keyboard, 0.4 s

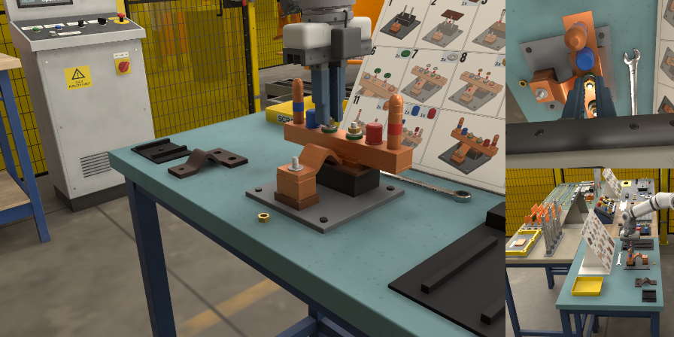R 93 166 613, 1 100 -1, 85 -1 53, 12. Base. Camera 1120, -2 36 93, 100 6 0

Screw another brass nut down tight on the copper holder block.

> e50 x12
